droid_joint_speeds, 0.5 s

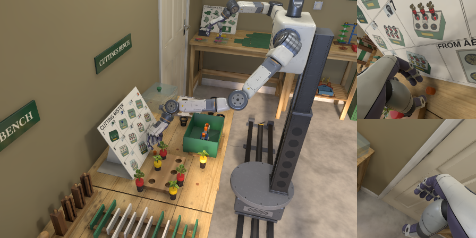R joints 101 85 -95 119 -108 64 -141, 499 -383 1181, 0 0 -100, 100 0 0, 65, tips 15 7 125, 21 87 125, 4 87 125, -12 88 122, -27 88 109. L joints 34 29 -18 50 -4 -59 47, 629 532 852, -10 19 -98, -71 -70 -6, 26, tips 15 -26 124, 24 -67 126, 7 -68 125, -10 -40 66, -21 -39 59. Torso joints 841. Base. Camera 230 1631 1771, 21 -81 -54, -97 -26 2

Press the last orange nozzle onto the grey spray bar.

[0.00, 0.00, 0.00, 0.00, 0.00, 0.00, 0.00, 0.32, 0.000, 0.000, 0.000, 0.000, 0.000, 0.000, 0.000, 0.000, 0.000, 0.000, 0.000, 0.000, 0.000, 0.000, 0.000, 0.04, -0.06, -0.02, -0.22, -0.06, 0.16, 0.05, 0.73, 0.000, 0.000, 0.000, 0.000, 0.000, 0.000, 0.000, 0.000, 0.000, 0.000, 0.000, 0.000, 0.000, 0.000, 0.000, 0.000, 0.000, 0.000, 0.000]
